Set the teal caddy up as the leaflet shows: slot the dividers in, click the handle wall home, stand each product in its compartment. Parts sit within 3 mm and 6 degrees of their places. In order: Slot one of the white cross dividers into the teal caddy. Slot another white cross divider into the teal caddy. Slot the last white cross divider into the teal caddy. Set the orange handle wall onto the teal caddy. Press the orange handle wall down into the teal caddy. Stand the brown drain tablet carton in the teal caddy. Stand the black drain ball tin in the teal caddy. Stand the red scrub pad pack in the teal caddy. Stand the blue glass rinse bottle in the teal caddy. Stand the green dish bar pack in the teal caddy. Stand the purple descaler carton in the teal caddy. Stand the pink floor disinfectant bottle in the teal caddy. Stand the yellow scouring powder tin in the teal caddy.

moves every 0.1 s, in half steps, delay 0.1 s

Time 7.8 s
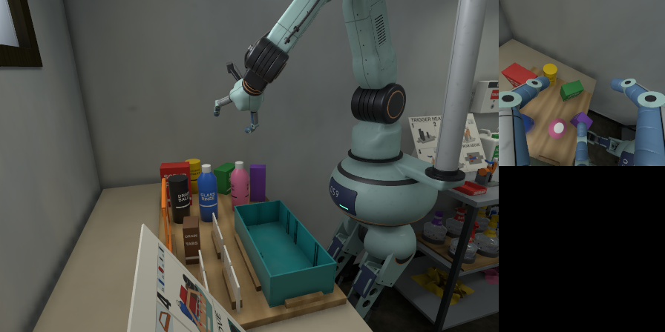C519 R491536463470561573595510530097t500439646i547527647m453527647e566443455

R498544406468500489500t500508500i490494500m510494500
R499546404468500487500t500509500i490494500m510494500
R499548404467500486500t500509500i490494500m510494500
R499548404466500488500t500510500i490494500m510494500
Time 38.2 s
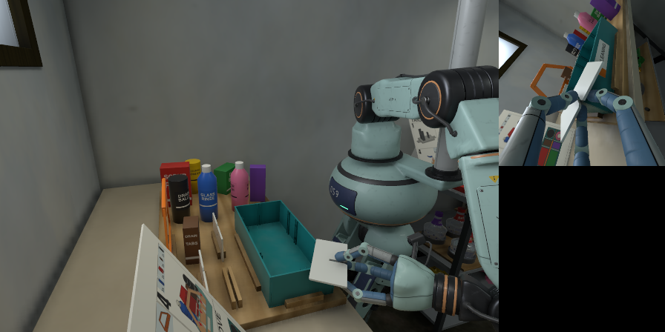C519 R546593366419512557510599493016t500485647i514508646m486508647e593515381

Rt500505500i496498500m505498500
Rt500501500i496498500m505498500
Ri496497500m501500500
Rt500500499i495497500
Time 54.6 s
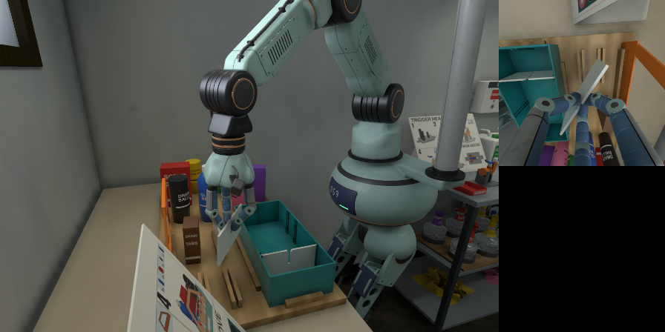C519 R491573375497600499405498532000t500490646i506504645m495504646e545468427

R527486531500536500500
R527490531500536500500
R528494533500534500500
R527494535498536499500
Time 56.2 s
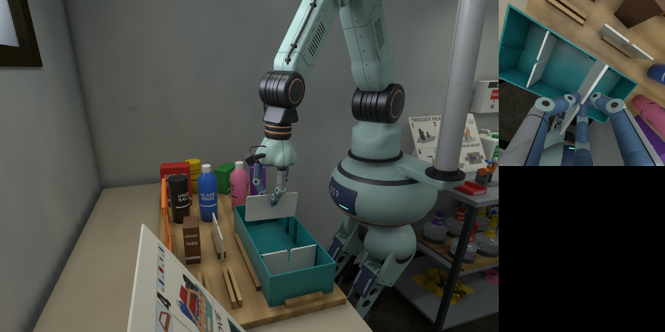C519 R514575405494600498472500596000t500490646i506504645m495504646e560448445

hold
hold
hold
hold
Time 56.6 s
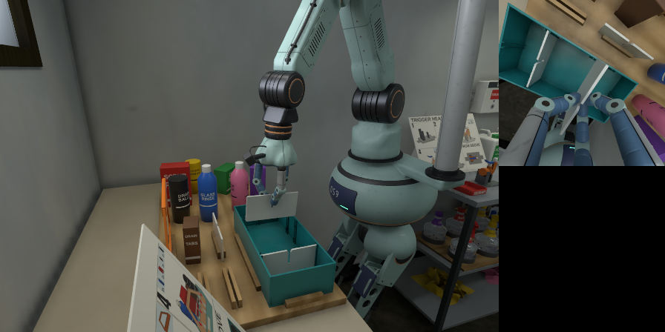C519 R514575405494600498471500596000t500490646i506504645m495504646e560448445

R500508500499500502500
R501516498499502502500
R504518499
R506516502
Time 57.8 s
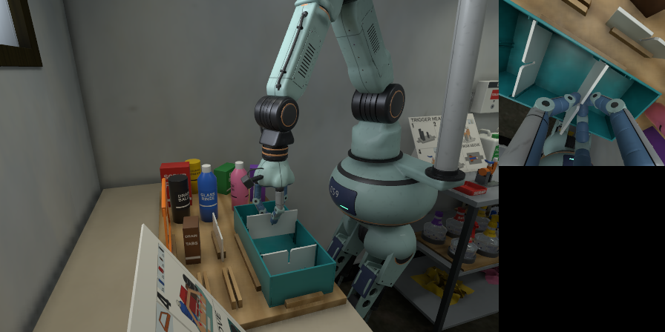C519 R514589405499600497472503596000t500490646i506504645m495504646e553454440

R500538500
R500526500
R500512500
hold
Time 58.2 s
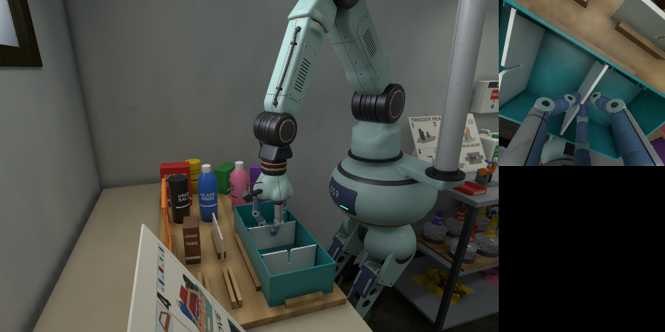C519 R514597405499600497472503596000t500490646i506504645m495504646e548459437

hold
Rt500512494i487492492m513491491
Rt500504498i495497497m505497497
Rt500499500i501500500m499501500
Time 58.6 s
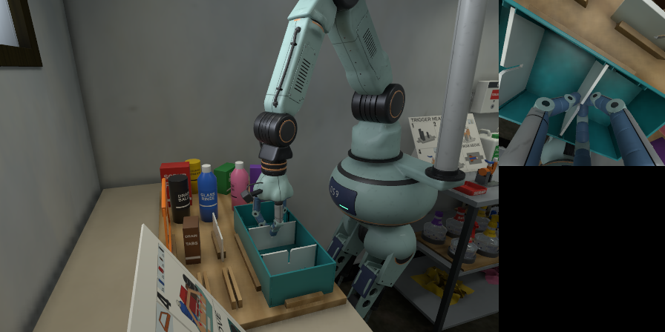C519 R514597405499600496472503596000t500490646i506504646m495504646e548460436

Rt500497500i503501500m497501500
Rt500495500i504502500m496502500
Rt500491500i508504500m491504500
Ri508504501m491504500
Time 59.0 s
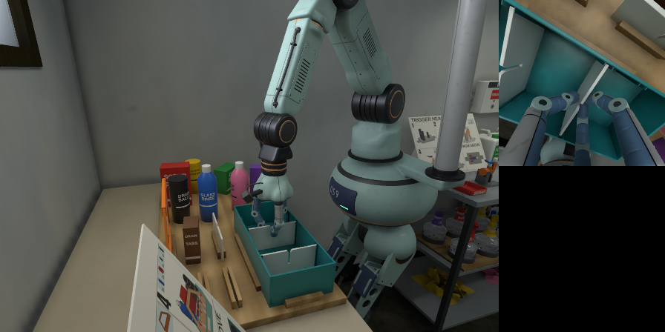C519 R514597405499600496472503596008t500485647i509506646m491506646e548460436

Rt500497500
hold
hold
hold
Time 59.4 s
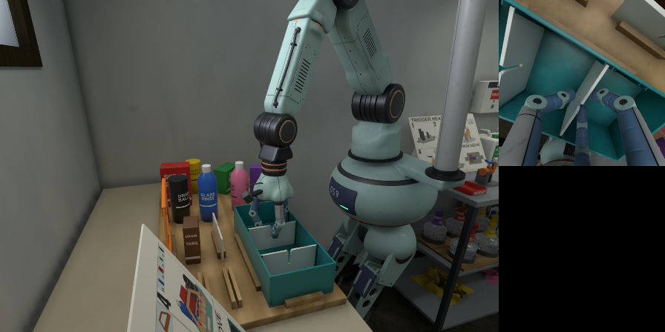C519 R514597405499600497472503596022t500480647i516510647m484510646e548460436

hold
hold
hold
R500496500
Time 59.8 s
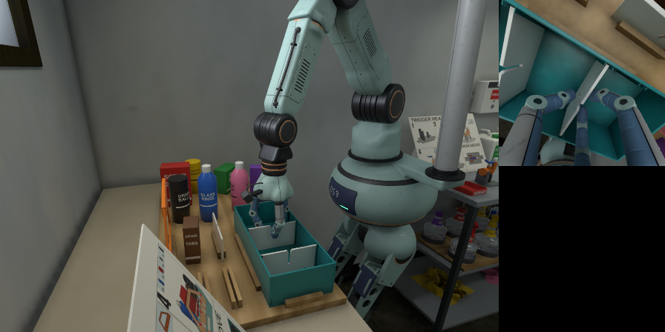C519 R514597405499600496472503596022t500481647i516510647m483510646e548460436

R500476500
R500456500
R500462500500490500500
R500480500502480499500
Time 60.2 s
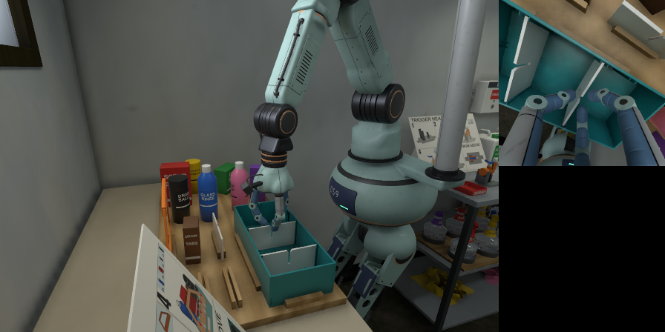C519 R514591405499600496471503596023t500481647i516510647m483510646e550457438

R496490499502474499500
R494492500502468501500
R489492501502464501500
R489492501500464500500
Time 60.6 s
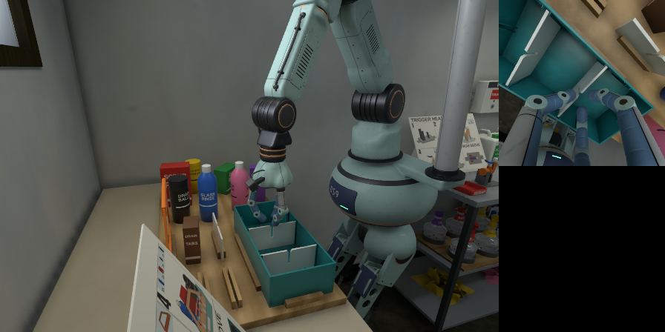C519 R513588405499600498451502587023t500481647i516510647m483510646e552455440

R487490502500464500500
R483488501502466501500
R477488502502466501500
R472488502500464500500
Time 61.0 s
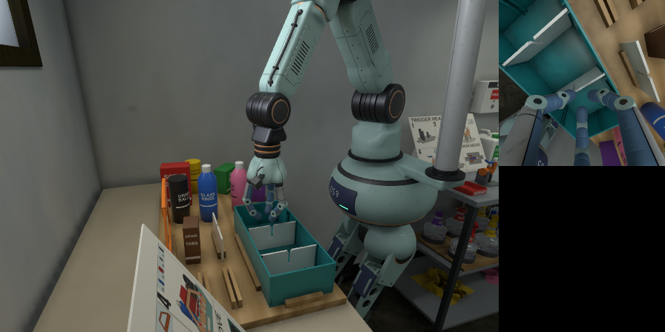C519 R510586405500600499429501571023t500481647i516510647m483510646e551455440

R468490503500464500500
R463492504499464502500
R458494502499464502500
R454496501500466500500
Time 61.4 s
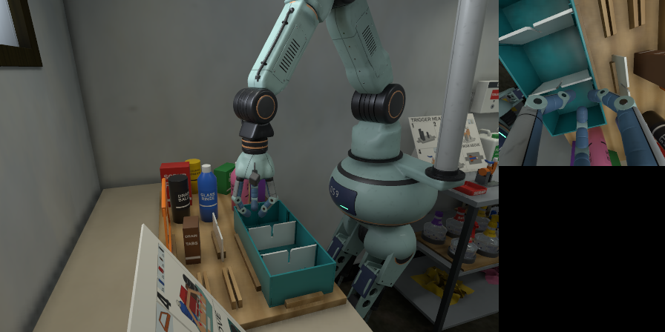C519 R502583406499600498412500548023t500481647i516510647m483510646e549456441

R449498502500466500500
R449500502502466501500
R452502501502464501500
R456504500499464502500
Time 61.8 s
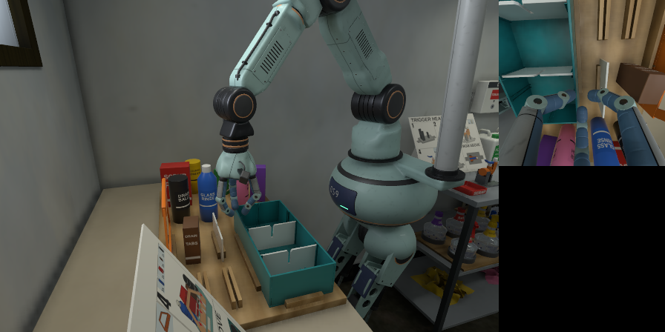C519 R491583406500600499403500523023t500481647i516510647m483510646e544460441

R458504500499464502500
R463504500502464501500
R469504499502466501500
R477504500500466500500
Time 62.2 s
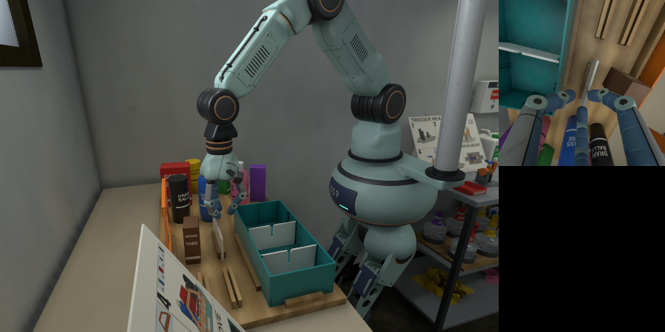C519 R483584406500600500400500496023t500481647i516510647m483510646e539465441

R485502500500468500500
R492502500500474500500
R496502499500484500500
R498500499500492500500
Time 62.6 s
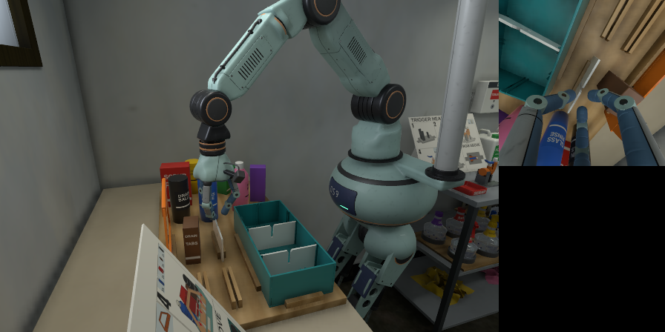C519 R480585406500600500403500474023t500481647i516510647m483510646e537467440

R500500500499496502500
hold
R500500500500500500500
hold
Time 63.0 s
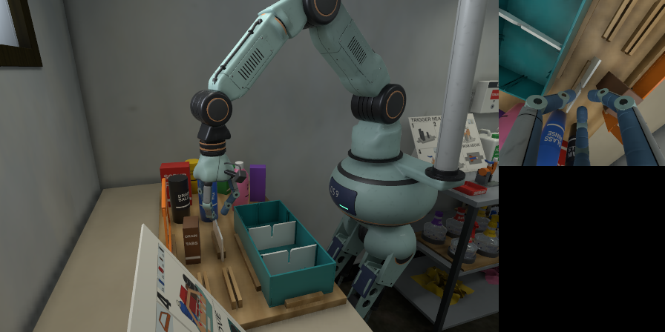C519 R480585406500600499404500471023t500481647i516510647m483510646e537467440

hold
R501518498
R501536498
R498544499502500501500
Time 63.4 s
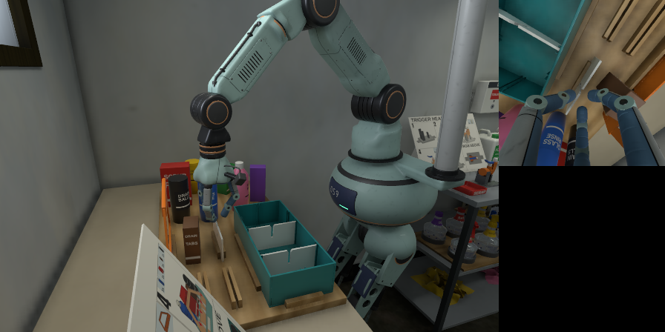C519 R480587406500600500404500472023t500481647i516510647m483510646e537468440

R498544499
R500536500
R502526501
R502514501
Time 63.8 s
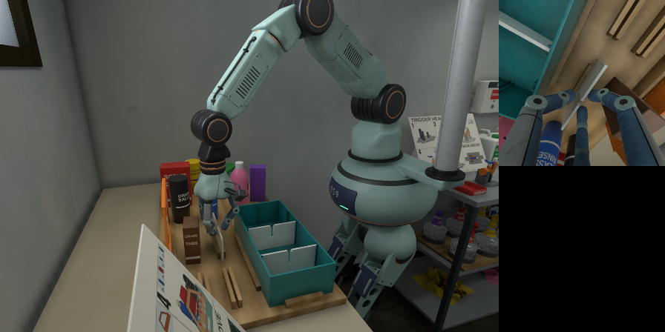C519 R479596406500600500404500472023t500481647i516510647m483510646e533473438

hold
R500500500
hold
Rt500505500i496497500m503498500
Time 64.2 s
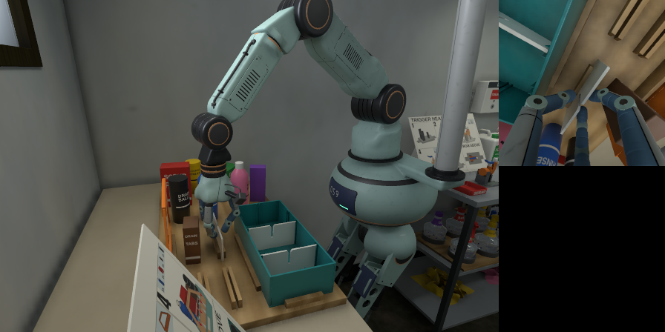C519 R480597406500600500404500472023t500481647i516510647m483510646e533474437

hold
Rt500505500i496497500m504498500
Rt500505500i495497500m504498500
Rt500505500i495497500m504498500
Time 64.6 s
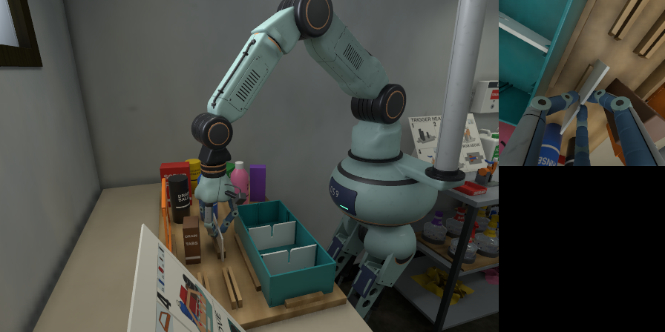C519 R480597406500600500404500472013t500486647i512507647m486508646e533474437

Rt500505500i495497500m504497500
Rt500500499i499500499m504497500
Rt500499499m504497500
Rm505497500
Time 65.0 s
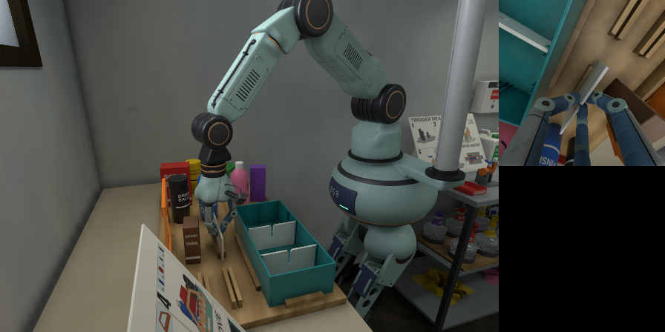C519 R480597406500600500404500472007t500488647i509506647m490506647e533474437

Rm505497500
Rt500502499i498498499m504497498
Rt500508497i490494495m510493493
Rt500513493i484490489m516490487
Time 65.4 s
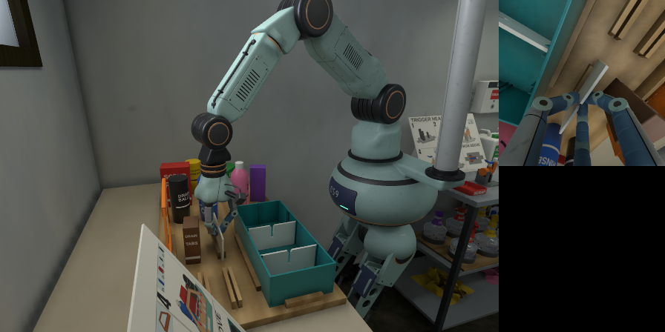C519 R480597406500600500404500472004t500488646i509506646m494505647e533474437

Rt500515492i483490488m517489486
Ri484490489m517489487
hold
R500494500
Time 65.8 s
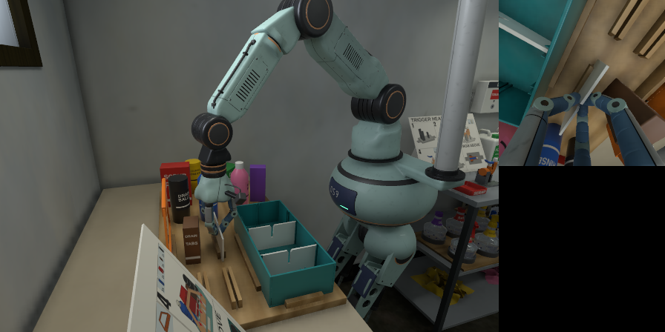C519 R480597406500600500404500472000t500490646i506504645m495504646e533474437

R500476500
R500456500500502500500
R501440502500512500500
R505432504500522500500
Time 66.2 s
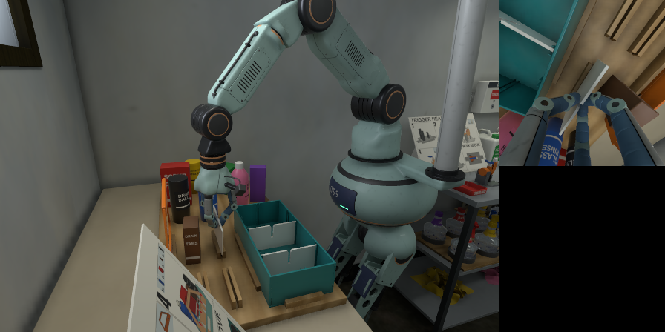C519 R480590406499600500404500473000t500490646i506504645m495504646e534471438

R510436507500528500500
R514442510499534502500
R518456511499536502500
R522466510498536499500
